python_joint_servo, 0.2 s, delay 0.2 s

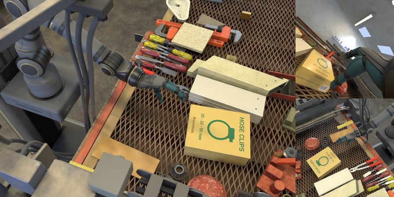R joints -16 7 -19 117 13 -23 -9, 605 -24 169, 66 -9 -74, 73 -10 67, 81, tips 12 -11 103, 18 89 104, 4 89 105. Torso joints 503. Camera 713 -517 846, -21 56 -80, 94 35 0
arm.servo_j([-0.285, 0.117, -0.326, 2.040, 0.232, -0.395, -0.157])
arm.gripper.move(0.081)
arm.move_thumb(0.012, -0.011, 0.103)
arm.move_index(0.018, 0.089, 0.104)
arm.move_middle(0.004, 0.089, 0.105)
torso.move(0.503)

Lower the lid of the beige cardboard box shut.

finish()
